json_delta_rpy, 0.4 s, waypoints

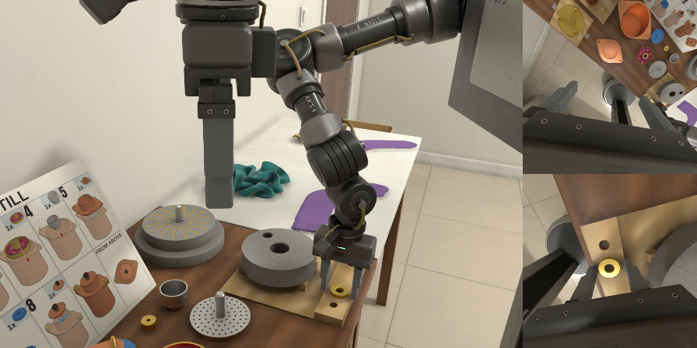R 332 -73 35, 0 0 -100, 88 -48 0, 50. L 561 294 463, 0 0 -100, 0 -100 0, 110. Base. Camera 557 681 626, -8 -91 -41, -100 7 2

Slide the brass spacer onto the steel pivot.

{"right": {"position": {"x": 0.1, "y": 0.1, "z": -0.1}, "grip": 0.00}, "left": {"position": {"x": 0.0, "y": 0.1, "z": -0.1}}, "base": {"forward": -0.2, "left": 0.0, "turn_left": 0.0}}
